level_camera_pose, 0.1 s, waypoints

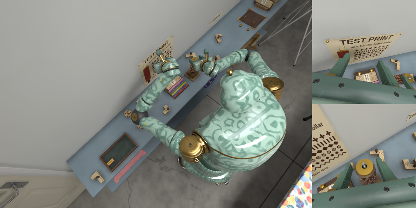R 169 988 721, -31 55 77, 93 0 38, 59. L -49 853 619, -28 63 72, 93 0 36, 67. Base. Camera 1182, -8 92 39, 100 9 0
R542747430469555577593500538059 L488713405472563572593500536067 B500500500

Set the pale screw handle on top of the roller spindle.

R544745426470556577593499537059 L490717407472563572593500536043
